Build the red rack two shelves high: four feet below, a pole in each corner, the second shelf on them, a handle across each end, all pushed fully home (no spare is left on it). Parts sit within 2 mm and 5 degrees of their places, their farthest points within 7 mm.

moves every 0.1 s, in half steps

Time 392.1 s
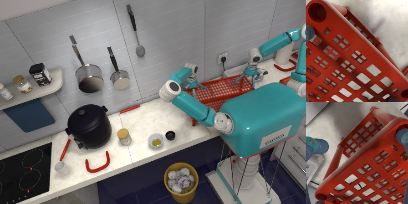C545 R621759534498600509401499487126t500448621i567500623m500595609r425500621e684671517 L524761522499600501401500488126t500598605i571500621m500401606r426500622e488694460

Rm500501499
Rm500501499
Rm500501499
Rt500501500m500501499
R500500500m500501499
Rt500501500m500501499
R500498500t500501500m500501499
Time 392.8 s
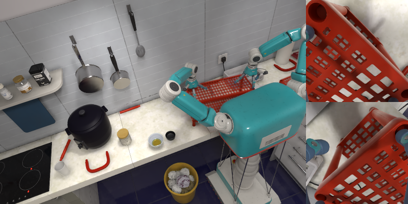C545 R621759533498600508401499487126t500449621i567500623m500593611r425500621e684671518 L524761522499600501401500488126t500598605i571500621m500401606r425500622e488694460

Rm500501499
Rm500501499
Rm500501499
R500496503497500500500t500496501m500506494 L493502497
R499490508489500498500t500496502m500506495 L483492497
R499490508486500498500 L475484496
Rt500498501m500506494 L473480497499500498500
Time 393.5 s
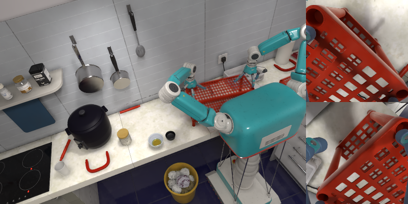C545 R620758535499600502401499488126t500445623i567500623m500596609r425500621e685673521 L521760522500600501401500488126t500598605i569500622m500401606r426500623e487695458

Rm500503497 L482482496
R500498497m500501499
Rt500501500 L499496498
R500498500
hold
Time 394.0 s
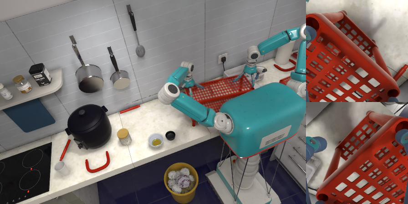C545 R620758535499600501401499488126t500445623i567500623m500598606r425500621e685673521 L518758522500600500401500488126t500598605i569500622m500401606r426500623e486695456

Lt500492507i487500502m500505504r503500500
Lt500480515i482500504m500515512r517500505
Li483500503m500515511r519500505
Lt500478513i487500503m500516511r519500504
Lt500472511i488500502m500517509r519500502
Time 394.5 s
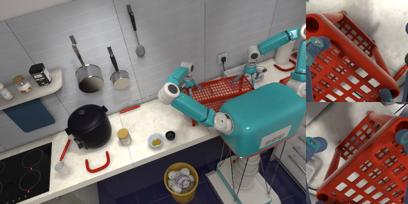C545 R620758535499600501401499488126t500445623i567500623m500598606r425500621e685673521 L518758521500600500401500488126t500574622i550500626m500418619r446500628e486695456

Lt500471510i488500502m500518508r519500501
Lt500470506i487500501m500518507r518500500
Lt500470502i487500501m500519506r516500500
Lt500470498i487500500m500519504r515500499
Lt500470495i487500500m500519503r514500499
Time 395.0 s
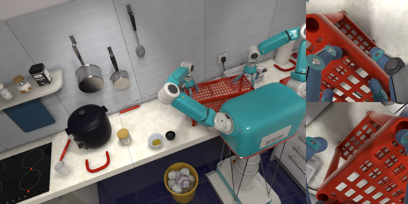C545 R620758535499600501401499488126t500445623i567500623m500598606r425500621e685673521 L518758521500600500401500488068t500527630i532500628m500445628r470500628e486695456

Lt500477493i487500499m500519502r514500498
Li486500498m500519500r514500497
Li486500497m500519499r514500497
Rt500513500i489500502m500494505r510500503 Li486500497m500519498r512500497
Rt500528499i482500503m500484512r518500505 Li490500497m500518497
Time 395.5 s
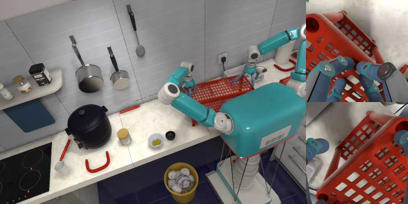C545 R620758535499600501401499488126t500448623i565500624m500598607r426500621e685673521 L518758521500600500401500488026t500509623i515500625m500469629r487500625e486695456

Rt500520503i483500503m500484512r518500505 Lm500516497
Rt500517502i486500502m500483510r519500503 Lm500515496
Rt500516501i487500502m500483509r517500502 Lm500512496
Rt500519499i487500502m500482508r516500502
Rt500519497i487500501m500482506r514500501
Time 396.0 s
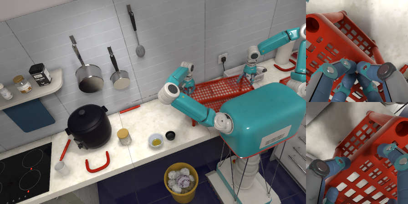C545 R620758535499600501401499488074t500483625i541500628m500570624r455500627e685673521 L518758521500600500401500488005t500509623i509500624m500490624r491500624e486695456

Rt500512498i486500500m500481505r513500501
Ri486500499m500481504r513500500
Ri486500499m500481503r513500500
Ri487500498m500481501r513500499
Ri487500498m500481500r513500499
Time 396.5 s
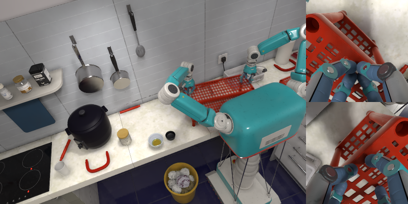C545 R620758535499600501401499488037t500492623i522500627m500543629r473500627e685673521 L518758521500600500401500488004t500509623i509500624m500491623r491500624e486695456

Ri487500497m500481499r513500498
R502496486i489500497m500483498r513500497 L502496486
R504492465m500484497r513500496 L506494464
R506490444m500485497r509500497 L508492443503500500500
R508492428i498500499m500486497 L511494426e487504440
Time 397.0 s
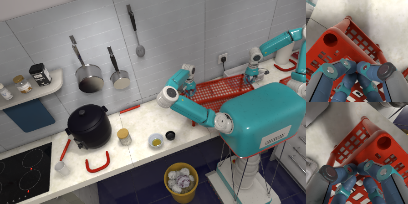C545 R621757526499600501401499488013t500492623i510500624m500519626r490500624e686671517 L519757513500600501401500488004t500509623i509500624m500491623r491500624e484696450

R507498431m500487497 L512500430501500502500
R506502449 L508502450
R503504470 L503502470
Rm500498499
R500498497
